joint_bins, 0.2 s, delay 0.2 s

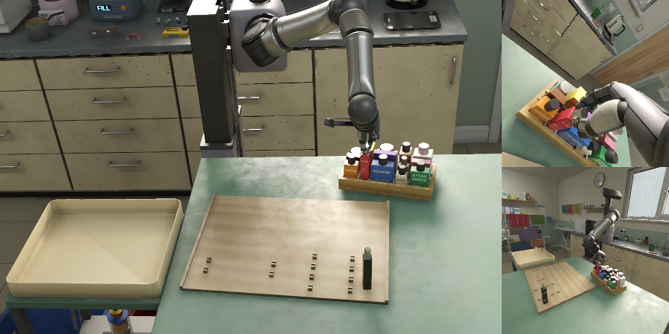R joints 121 13 -62 94 -114 93 15, 348 -404 132, -1 1 -100, 28 96 1, 13, tips 13 26 104, 20 50 105, 5 52 105, -8 35 51. Torso joints 815. Base. Camera 268 -1876 1102, -13 81 -57, 99 10 -8

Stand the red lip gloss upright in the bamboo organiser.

128 127 128 128 128 128 128 0 128 128 128 128 128 128 128 128 128 128 128 128 128 128 128 128
